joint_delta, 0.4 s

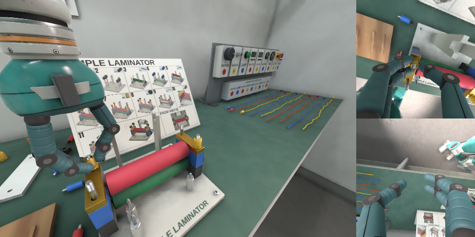R joints 136 96 -123 110 112 -83 -104, 388 -382 275, 0 0 -100, -71 70 0, 34, tips 0 -26 145, 12 25 147, -12 25 147. L joints 78 58 -67 126 -96 90 44, 350 144 121, 1 1 -100, 77 -64 0, 5, tips 0 12 145, 12 -12 146, -12 -9 146. Torso joints 480. Base. Head 0 26. Camera 200 0 266, 90 0 -44, 0 -100 0

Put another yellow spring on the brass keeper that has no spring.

Rt500500500i500500500m500500500 L494497496496495497497495t500499500i500501499m500501499 E500500
